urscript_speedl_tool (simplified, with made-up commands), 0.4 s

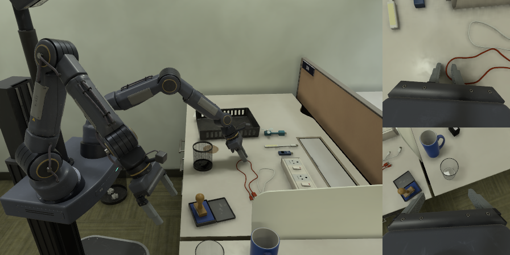R -88 573 643, 48 87 -14, -28 0 -96, 110. L 238 781 1201, 48 87 -11, -22 0 -97, 25. Camera 796, -1 45 89, 100 3 0

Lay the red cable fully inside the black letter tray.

right: speedl(in_tool([0.000, 0.000, 0.000, 0.00, 0.00, 0.00]), a=5)
right: rq_move(0)
left: speedl(in_tool([0.000, 0.000, 0.000, 0.00, 0.00, 0.00]), a=5)
left: rq_move(250)
